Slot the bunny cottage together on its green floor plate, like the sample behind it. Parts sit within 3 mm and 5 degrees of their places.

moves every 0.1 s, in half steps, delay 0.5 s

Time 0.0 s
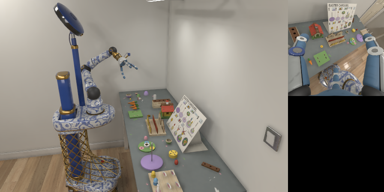C523 R465629701563561453436506423142t500418647i571541647m429541647e358636737

hold
R500494500
R500480500e500482500
R501464498e500464500
R501452498e500454500
R500448500e503452499
R500452500e501454498
R500460500e500460500
R500468500e497466501
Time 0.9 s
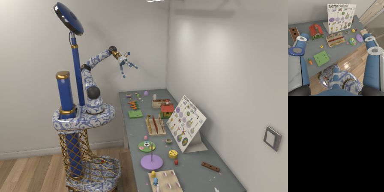C523 R465626701563561453436506423142t500418647i571541647m429541647e358634737

R500482500e497478503
hold
hold
hold
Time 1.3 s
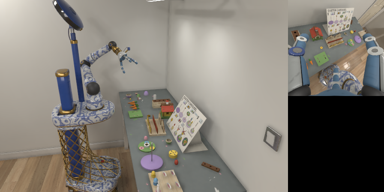C523 R465616701563561453436506423142t500418647i571541647m429541647e359624737

hold
hold
B500494500
B500483500
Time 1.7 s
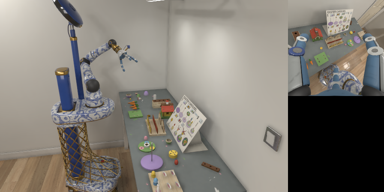C523 R465613701563561453436506423142t500418647i571541647m429541647e358619737

B500469500
B500457500
B499451500
B499450500
B500454500
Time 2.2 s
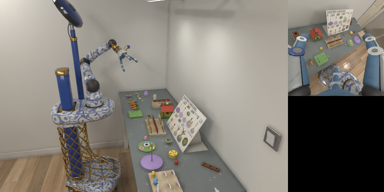C523 R465613701563561453436506423142t500418647i571541647m429541647e358619736

R500500500 B500462501
B500474501
B500488500
hold
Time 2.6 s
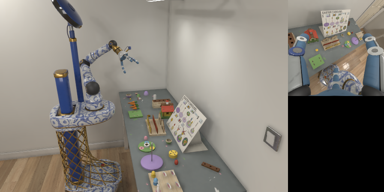C523 R468613684563561453436506423142t500418647i571541647m429541647e361619720

hold
hold
hold
hold
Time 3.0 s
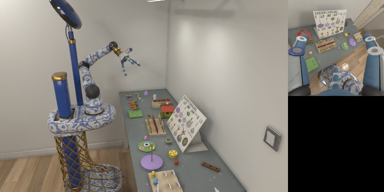C523 R472613668563561453437507423142t500418647i571541647m429541647e364619704

hold
R499496497497496503500
R496490494495490506500t500503500i498499500m502499500
R493482490491482509500t500508500i493496500m507496500e492482488
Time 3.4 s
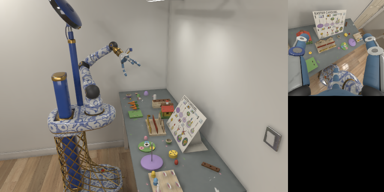C523 R471613668563561453436506423142t500418647i571541647m429541647e364619704

R493476486485474513500t500512500i490494500m510494500e495484491
R493474486482470516500t500510500i491495500m509495500e502486495
R494474484482470516500t500508500i491495500m509495500e504486495
R496476481482470516500t500506500i491495500m509495500e504482491
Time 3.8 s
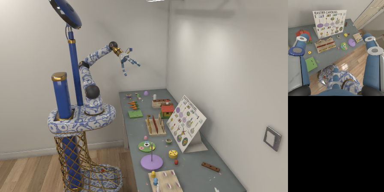C523 R471613667563562453438504422142t500418647i571541647m429541647e364619703

R498480479482470516500t500505500i491495500m509495500e504478491
R498482479483470514500t500506500i491495500m509495500e505478489
R500484480483470514500t500507500i491495500m509495500e507478490
R501486478482470516500t500507500i491494500m509494500e508476488
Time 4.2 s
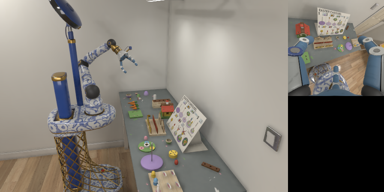C523 R470608665566563459455490412122t500431647i560535647m440535647e363615701

R503488477480470515500t500508500i491494500m509494500e506472485
R506490476481470513500t500508500i490494500m510494500e505472485
R508492477481468513500t500508500i490494500m510494500e506474485
R510494478483468514500t500508500i489494500m511494500e511474485
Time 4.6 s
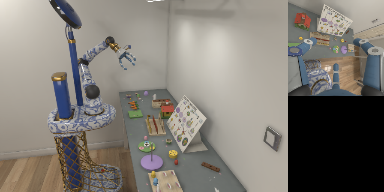C523 R469604661567566466477474406101t500438647i549529647m451529647e364611699

R510496478481470513500t500510500i489494500m511494500e508472482
R510500478481470513500t500512499i488494499m512494499e504472480
R512502479481468513500t500512499i489494499m511494499e505470478
R515502481481468513500t500512500i495497500m505497500e510472478
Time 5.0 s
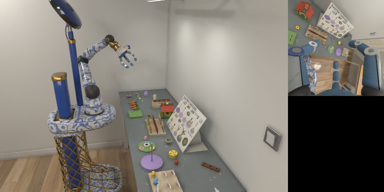C523 R470601656567569471502460409077t500448647i538522647m462522647e365605696

R515504481482470512500t500512500i496498500m504498500e508472477
R515508481482470512500t500511500e509474480
R515510481481468513500t500507497i488493495m512493495e512474479
R519512482481468513500t500501500i499499500m501499500
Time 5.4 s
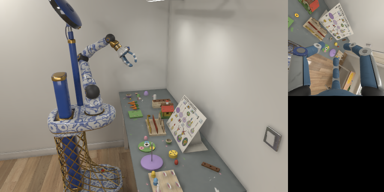C523 R472601652565572477528449419049t500461647i525515647m475515647e367599692

R520512485482468512500t500504499i496497498m504497498e511474476
R518514484482468512500t500511496i489494494m511494494e512476479
R520516485480468511500t500499501i503502501m497502501e514478482
R522518486480468511500t500497502i507504503m493504503e520482485
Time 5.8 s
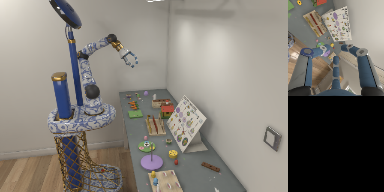C523 R476602648563575482550442435031t500475646i520512647m480512647e369593687

R521520487482470512500e521484487
R520520489483468510500e522484486
R519522491483468510500e519482482
R519524491483468510500e519482482
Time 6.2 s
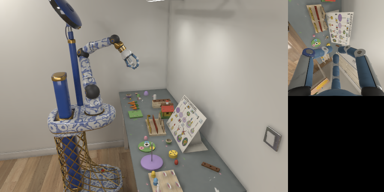C523 R480605645560579486569440458012t500483643i510506642m490506642e372587682

R521524492482468512500e519480478
R521526492482468512500e517478471
R520526494483466510500e515478467
R519528496484466511500
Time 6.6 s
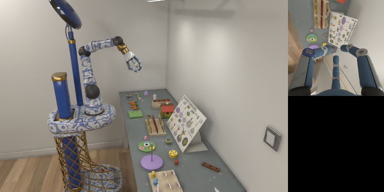C523 R484610642557582489580442484029t500477646i520511646m480511646e376583679

R519530496483468510500
R521532498483468510500
R520532500483466510500
R520532500484466511500
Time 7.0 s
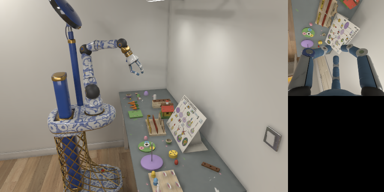C523 R489616641552585491585449512030t500477647i520511646m480511646e380579674

R518532499484466511500
R517534501485466509500e524488471
R516534503485466509500
R516534503483468508500
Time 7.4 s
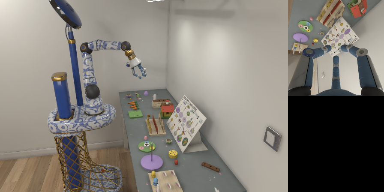C523 R493622640548588492582459539030t500477647i520511646m480511646e384574667

R516536503483466510500
R515536505484466511500
R515536505485466509500
R514538504485466509500
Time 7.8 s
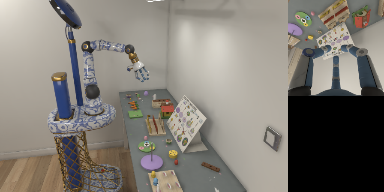C523 R496630640543590493572470563030t500477647i520511646m480511646e389571659

R510540507486466511500
R510538507486466511500
R512536508487466510500e552500379
R512534508488466508500e558510384
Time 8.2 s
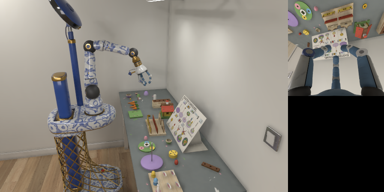C523 R500638641538592493555484582030t500477647i520511646m480511647e395568651

R512540508485464509500
R509540509485464509500
R509540510487464510500
R506538507487466510500
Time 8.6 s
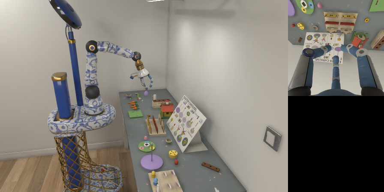C523 R502646643533594491533497594030t500477647i520511647m480511646e403566637

R506538507486466511500
R505536509487466510500
R505538509487464510500
R502538510487464510500
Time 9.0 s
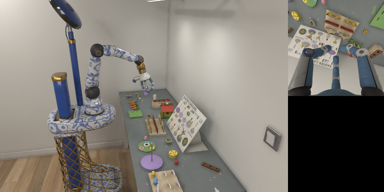C523 R504654644529595490507508599030t500477647i520511647m480511646e415569618

R502538510487466510500
R502538510489466510500
R500538509489466510500
R500538509489464510500e542526490
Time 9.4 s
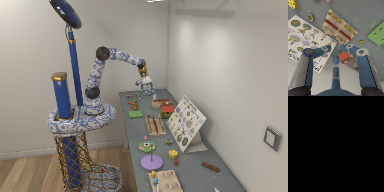C523 R505663646524596488480518596030t500477647i520511647m480511647e425573613

R500538511488464512500e541528492
R498538510489466510500e537526497
R496538509489466510500
R496538509489464510500
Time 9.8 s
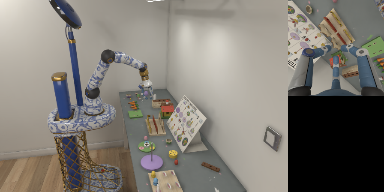C523 R506671648520597485454523586030t500477647i520511647m480511646e434578610

R497538507488464512500
R496538509488464512500
R494538508491464511500
R495540506491466511500
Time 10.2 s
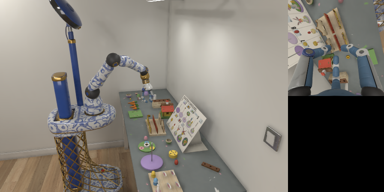C523 R506679650517597481432526569030t500477647i520511647m480511646e443583609

R495538506490466513500
R494538508490464513500
R492538508491464511500
R490538507491466511500e528530506
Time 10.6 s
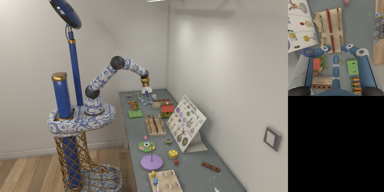C523 R505688652514596477414524546030t500477647i520511647m480511647e450589610

R491538505490466513500e528532506
R491538505490466513500e526530510
R492536503491470511500
R495530502495480506500
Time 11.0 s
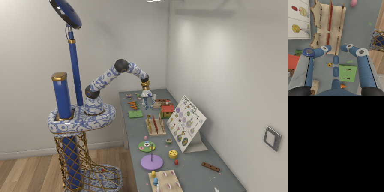C523 R503696653512596473404517520030t500477647i520511647m480511647e456594612

R497522501497490503500
R497510501499496502500
hold
hold
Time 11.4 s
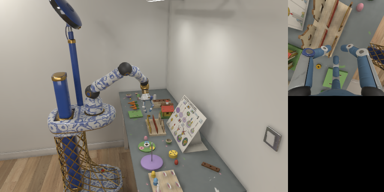C523 R502704654510594468401509494030t500477647i520511647m480511647e462601613

R500500500
hold
hold
hold
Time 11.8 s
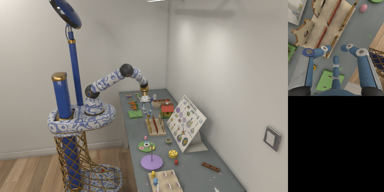C523 R501708654510594467401505486030t500477647i520511647m480511647e464604615

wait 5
R502508501
R504516502500498500500
R505528502
R505538502498498499500
R504542502
R504540502
R502532501e512524497
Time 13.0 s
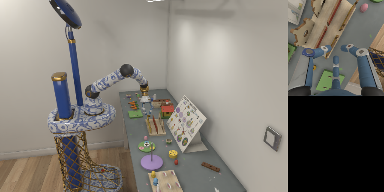C523 R501709654510594467401506486030t500477647i520511647m480511647e465604615

R500522500
R500512500
hold
hold
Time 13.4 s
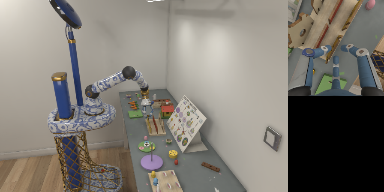C523 R502717655510594466401505485030t500477647i520511647m480511647e468609617

Rt500503500i498499500m502499500
Rt500505500i496498500m504498500
hold
Rt500505500i496498500m504498500
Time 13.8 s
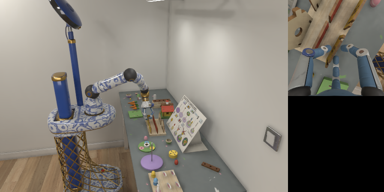C523 R502722655510594466401506485030t500477646i520511647m480511647e470613617

Rt500505500i496497500m504497500
Rt500505500i496497500m504497500
Rt500505500i496497500m504497500
Rt500505500i495498500m505498500
Rt500499500i495497500m505497500
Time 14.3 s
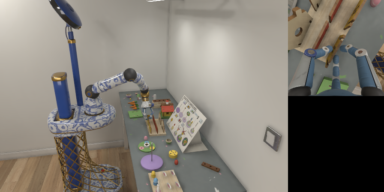C523 R502722655511594467401506485023t500482647i517510647m483510647e470613617

Rt500499499i495497499m500500499
Rt500505498i497497498m503497498
Rt500510496i493495495m508495495
Rt500513495i489493492m513492493
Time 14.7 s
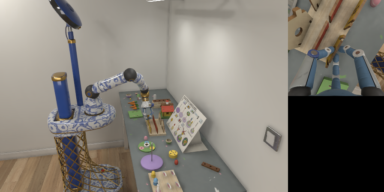C523 R502722655511594467401506485013t500487647i513507647m487507647e470613617

Rt500513494i488491492m512492492
Ri490491493m509492494
Ri492492494m507492494
hold
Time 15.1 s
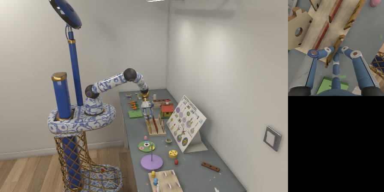C523 R502722655511594467401506485008t500486647i509506647m490506646e470613617

hold
R498490499
R498478499503498499500i493491495
R501460498505494498500
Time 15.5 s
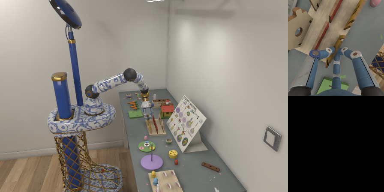C523 R502722655511594467401506485002t500489647i506506645m494506645e470613617

R501446498505490498500
R500442504511482496500i491493494m509493494
R503446512514474493500
R511458525516470494500
R516472538516468494500e488494477
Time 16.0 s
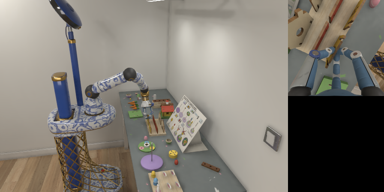C523 R502720655511594467401506484003t500489647i506506645m494506645e469611616

R516484547513468495500e498506484
R515488550513466495500
R511490553511464496500
R505492553509464495500
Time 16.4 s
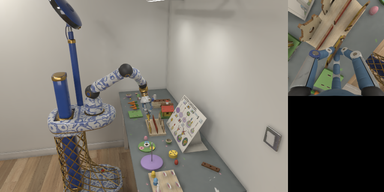C523 R503708656518595476405511472002t500489647i506506645m494505644e462602611

R496498553506464496500
R486502551503464497500
R478504549499462497500
R469504545497462497500e510508513
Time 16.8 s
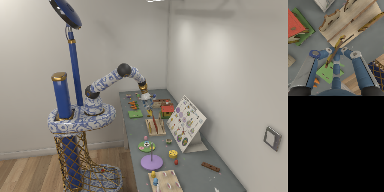C523 R506704666525596491414518452002t500489647i506506645m494506645e461602608

R462504542496464498500
R453504541496464498500
R450504539496464498500
R446504537495464498500
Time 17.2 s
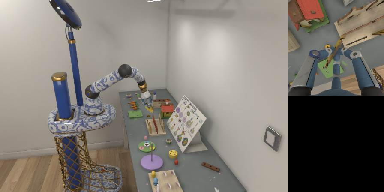C523 R506703678528596502430522432002t500489647i506506645m494506645e462603610

R447502536495464498500
R449502536493464497500e506500527
R449504536491464496500e508502532
R450506539491464496500e507502538
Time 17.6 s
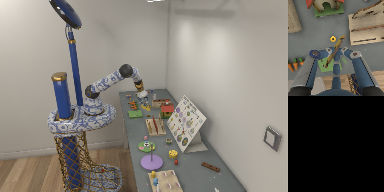C523 R498704687529596507452521415002t500489647i506506645m494506645e464604613

R452504540491466496500e505500542
R454504539492466494500e505502544
R462512536492466492500e505506542
R469522530494470493500e509512539
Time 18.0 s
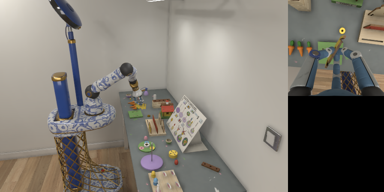C523 R486705695528595511477517404002t500489647i506506645m494506645e465603619

R482534521495478496500e514520532
R491542509497486497500e515528524
R497540503499492497500
R498528499
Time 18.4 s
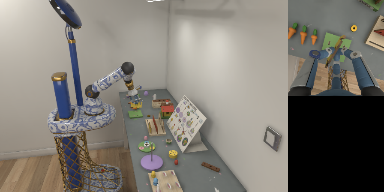C523 R476706703529595511503511401002t500489647i506506645m494506645e466603628

hold
R501504498
hold
hold
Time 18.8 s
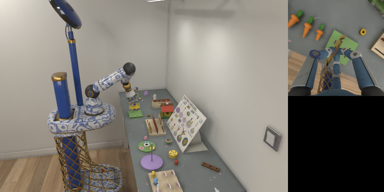C523 R472713708531594513521506402002t500489647i506506645m494506645e468607635

hold
hold
hold
R500500500502500501500
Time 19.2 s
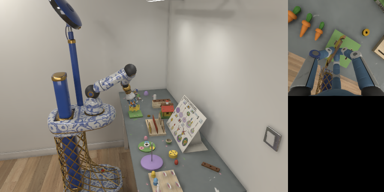C523 R472717708532594514522506403002t500489647i506506645m494506645e469610636

R502504501506498501500
R502506501508496501500
R502508501506496501500
R502510501504498500500
R502510501
R500510500
R500510500
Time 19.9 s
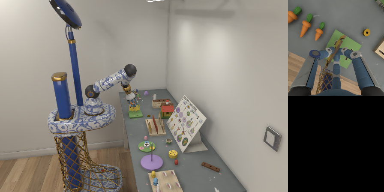C523 R472717708531594516523508403002t500489647i506506645m494506645e470610635

R500510500
R500510500
hold
R500502500
